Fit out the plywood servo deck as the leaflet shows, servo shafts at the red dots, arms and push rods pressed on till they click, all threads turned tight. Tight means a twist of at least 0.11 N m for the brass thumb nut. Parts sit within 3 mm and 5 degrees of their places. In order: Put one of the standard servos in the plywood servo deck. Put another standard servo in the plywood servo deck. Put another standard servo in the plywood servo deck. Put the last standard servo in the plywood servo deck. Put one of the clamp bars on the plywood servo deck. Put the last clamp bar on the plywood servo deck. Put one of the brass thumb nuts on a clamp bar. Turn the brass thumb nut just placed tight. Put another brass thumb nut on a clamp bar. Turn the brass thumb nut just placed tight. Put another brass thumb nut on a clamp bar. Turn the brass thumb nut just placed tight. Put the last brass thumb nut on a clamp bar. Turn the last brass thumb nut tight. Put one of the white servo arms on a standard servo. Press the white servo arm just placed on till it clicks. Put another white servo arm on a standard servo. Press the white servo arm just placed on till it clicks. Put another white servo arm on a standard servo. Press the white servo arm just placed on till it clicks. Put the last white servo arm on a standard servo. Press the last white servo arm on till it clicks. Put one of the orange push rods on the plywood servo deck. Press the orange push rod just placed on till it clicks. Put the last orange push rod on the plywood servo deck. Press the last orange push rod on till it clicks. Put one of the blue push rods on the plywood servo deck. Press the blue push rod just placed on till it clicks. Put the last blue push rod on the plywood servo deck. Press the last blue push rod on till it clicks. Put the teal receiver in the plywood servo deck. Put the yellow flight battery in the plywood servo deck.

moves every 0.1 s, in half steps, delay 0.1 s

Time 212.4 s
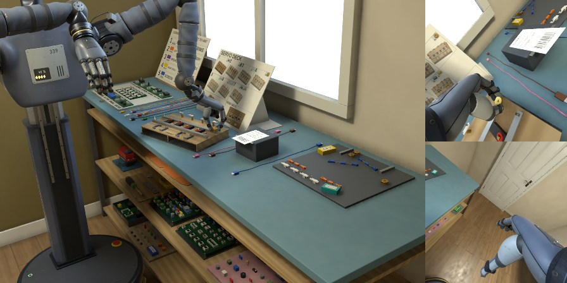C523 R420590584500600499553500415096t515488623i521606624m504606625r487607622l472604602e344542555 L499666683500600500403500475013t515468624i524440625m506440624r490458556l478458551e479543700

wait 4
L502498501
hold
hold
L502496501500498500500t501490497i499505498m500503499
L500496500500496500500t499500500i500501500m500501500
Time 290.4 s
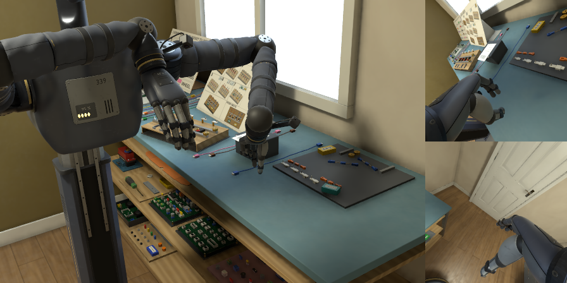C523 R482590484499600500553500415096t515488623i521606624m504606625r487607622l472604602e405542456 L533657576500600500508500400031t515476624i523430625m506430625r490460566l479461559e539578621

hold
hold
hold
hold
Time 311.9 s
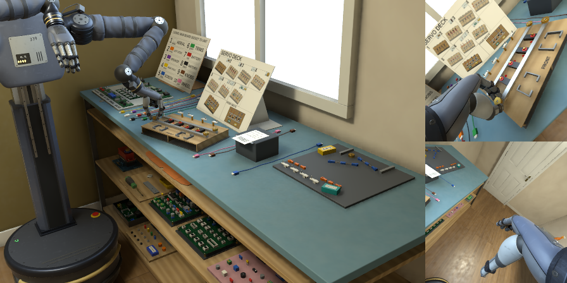C523 R380590648500600499552500415096t515488623i521606624m504606625r487607622l472604602e303543619 L436666722500600501404500472012t516468625i524441625m506439625r490457556l478458551e440583780

hold
Lt499485495i499506497m500507497
L501500503500494500500t500495499i500502499m500502499
L501500503500484500500t500501500i500499500m500499500
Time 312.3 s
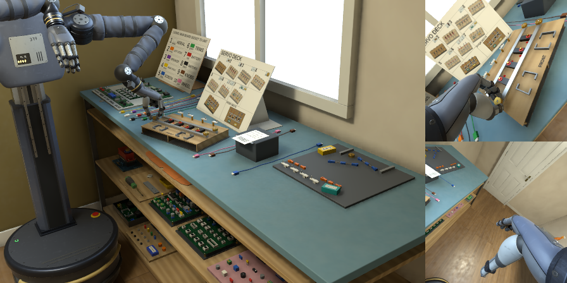C523 R380590648500600499552500415096t515488623i521606624m504606625r487607622l472604602e303543619 L436666722500600501403500474012t516468625i524441625m506439625r490457556l478458551e440583781

L500500500500470500500t500502500i500498500m500498500
L500500500500440500500t500503500i499497500m500497500e516518458
L500500500500412500500t500503500i500496500m500496500
L501500498500400500500t500505499i500493500m500496500r500500503l500501504
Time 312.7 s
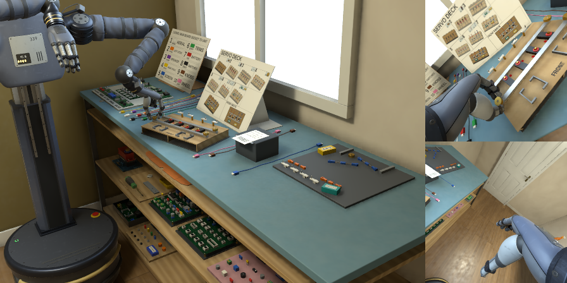C523 R380590648500600499552500415096t515488623i521606624m504606625r487607622l472604602e303543619 L436666722500600500412500452018t516471625i524439625m506437625r490457556l478458551e442585776

L501500498500398500500r500501503l500501503
L501500498500396500500t500501500i500497501r500502507l501502506
L500500500500396500500i500499500r500501503l500500503
L500500500500398500500i500501500r500500502l500499503e503494495
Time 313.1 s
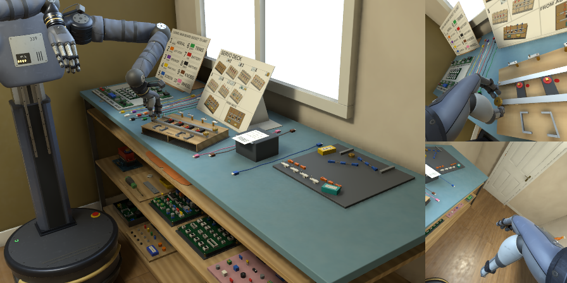C523 R380590648500600499552500415096t515488623i521606624m504606625r487607622l472604602e304542619 L436666722500600500479500402027t515475624i524432626m506433625r490459561l478460555e444589768

L500500500500398500500r500500502l500500502
L500498500499398502500
L499500502499398502500
L502500501500398500500r500500502l501500501
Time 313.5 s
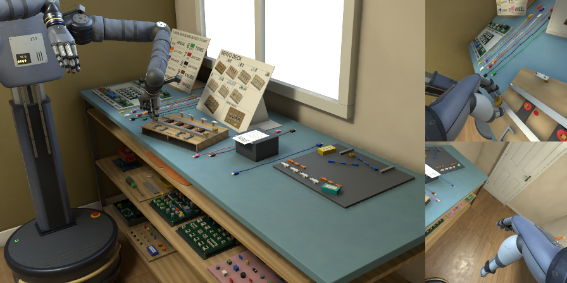C523 R380590648500600499552500415096t515488623i521606624m504606625r487607622l472604602e303543619 L436666722500600500552500415026t516474625i524433625m506433625r490459563l478460558e444588769

L502500501500398500500r500500502l501500501
L501500503498400499500
L499500502498400499500r500500502l500501501
L499498502498398499500
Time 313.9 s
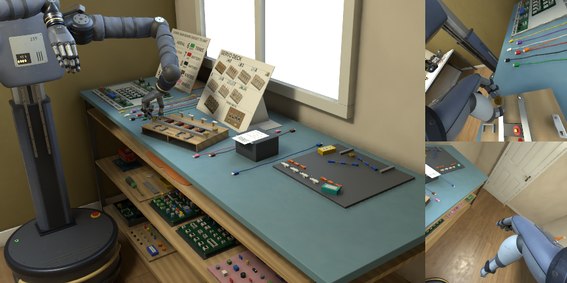C523 R381590648500600499552500415096t515488623i521606624m504606625r487607622l472604602e303543619 L436666722500600500596500474026t516474625i524433625m506433625r490459565l479460559e441584777

L499498502498398499500
L498500503498398499500
L498502503497398501500
L499500502498398499500e462452554
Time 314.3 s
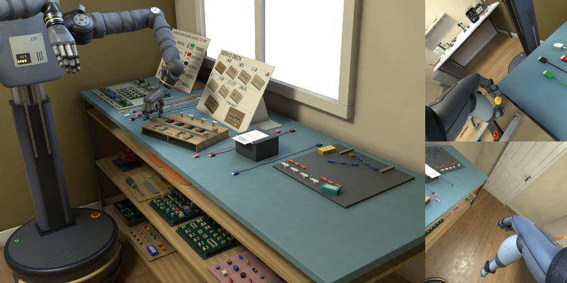C523 R380590648500600499552500415096t515488623i521606624m504606625r487607622l472604602e303543619 L436666722500600501588499548026t516474625i524433625m506433625r490459566l478461560e436575789

L499500502498398499500
L497500501498398499500
L495502504500404500500
L497500501499428497500
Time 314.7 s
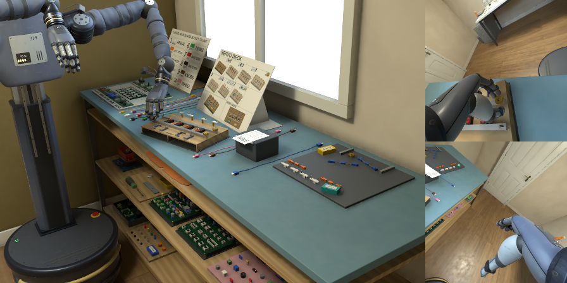C523 R380590648500600499552500415096t515488623i521606624m504606625r487607622l472604602e304542619 L436666722500600501531499595026t516474625i524433625m506433625r490459566l478461560e429565798

L497500498499454497500
L498500496498478499500
hold
hold
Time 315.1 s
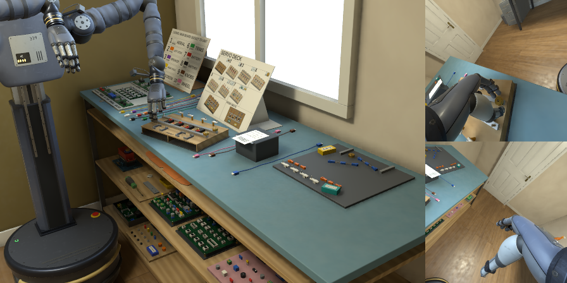C523 R380590648500600499552500415096t515488623i521606624m504606625r487607622l472604602e304542619 L436666722500600500501500600026t516474625i524433625m506433625r490459566l478461560e429558796

hold
L497500501
hold
Lt499493500i500505500m500505500
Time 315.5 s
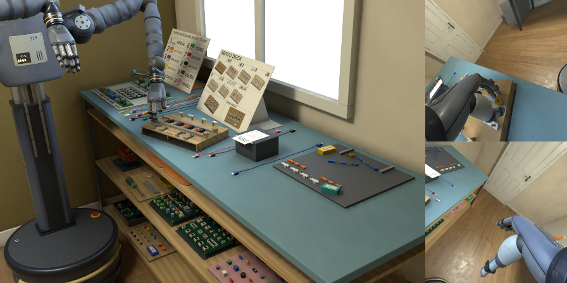C523 R380590648500600499552500415096t515488623i521606624m504606625r487607622l472604602e304542619 L436666722501600500502500600026t516474625i524433625m506433625r490459566l478461560e428558797

L500500500500502500500
L500500500500504500500i500505500m500506500
Lt500499499i500505500m500506500
L498498499500502500500i500505500m500506500
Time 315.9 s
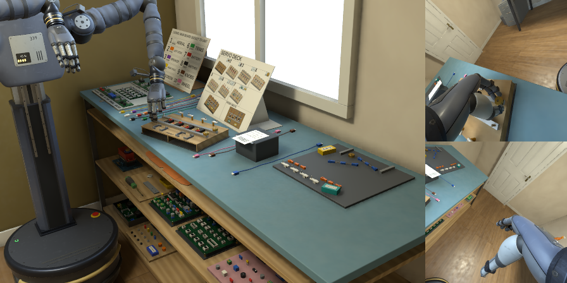C523 R380590648500600499552500415096t515488623i521606624m504606625r487607622l472604602e304542619 L436666722500600500503500600016t515470625i524438626m506438626r490459566l478461560e428558797

L498500499500504500500i500501500m500503500
Lt501489498i499503499m500502498r500500499l501500499
L499500502500504500500t502482495i498506497m499505496r500500497l501500497
L499500502500508500500t503477493i498509497m499507496
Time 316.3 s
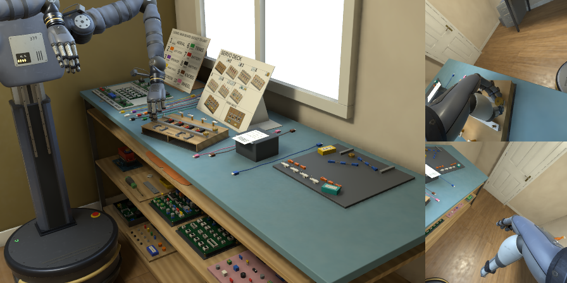C523 R380590648500600499552500415096t515488623i521606624m504606625r487607622l472604602e304542619 L436666722501600500506500600014t515470625i524439626m506441625r490459566l479461559e428559797

L500498500500514500500m499508496r500500497
L500498500500536500500i498510497r500500497l501499497
L498500499500572500500t502481494i498511496
L498500499500598500500r500500497
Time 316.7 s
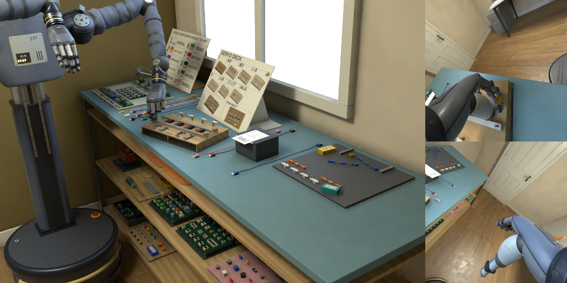C523 R380590648500600499552500415096t515488623i521606624m504606625r487607622l472604602e304542619 L436666722501600500526500597012t515467624i524438626m505441625r490460562l479460556e427562799

L498498499500606500500r500500497l500500498
L498498499502606501500
L500498500502604501500r500499497l500500498
L500498500502604501500
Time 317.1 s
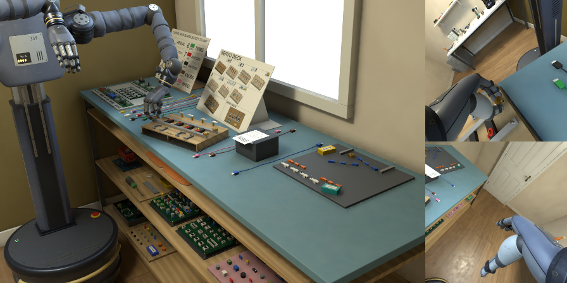C523 R381590648500600499552500415096t515488623i521606624m504606625r487607622l472604602e304542619 L436666722500600499586500551012t515467624i523439626m505441625r490460559l479460553e434571792

L499500502501606498500
L499500502501606498500t501482494r500499498l500499499
L499498502503606499500
L501498503503604499500
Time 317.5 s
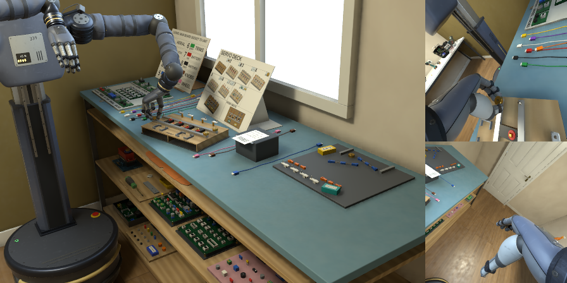C523 R380590648500600499552500415096t515488623i521606624m504606625r487607622l472604602e304542619 L436666722500600499599499484012t515467624i524439626m505441625r490459557l479460552e440581780

L502498501500604500500
L502498501500604500500e512516461
L502498501501604498500
L502498501501604498500
